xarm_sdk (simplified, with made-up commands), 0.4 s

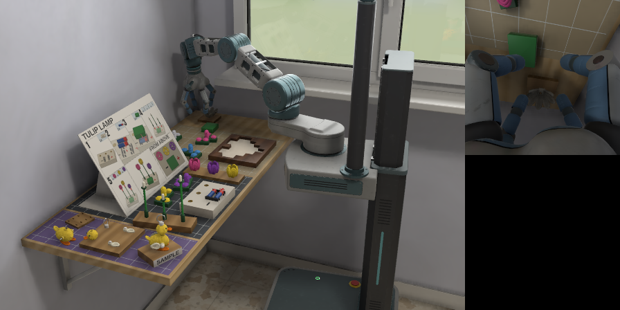R 636 -364 99, -6 -13 -99, 73 -68 4, 75, tips 0 -47 157, 48 0 158, 0 47 158, -48 0 158. Base. Camera -165 1842 967, 26 -87 -42, -96 -28 -2
arm.set_servo_cartesian([636.4, -363.9, 99.1, 177.6, 7.7, 46.7])
arm.set_gripper_position(396)
arm.move_thumb(0.0, -47.1, 157.3)
arm.move_index(47.8, 0.0, 157.8)
arm.move_middle(0.0, 46.7, 157.9)
arm.move_ring(-47.9, 0.0, 157.5)
base.move(0.0, 0.0, 0.0)

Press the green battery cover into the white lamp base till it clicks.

arm.set_servo_cartesian([617.7, -339.6, 100.1, 176.8, 25.7, 72.3])
arm.set_gripper_position(353)
arm.move_thumb(0.0, -43.1, 156.8)
arm.move_index(40.2, 0.0, 156.7)
arm.move_middle(0.0, 39.5, 156.8)
arm.move_ring(-40.6, 0.0, 156.4)
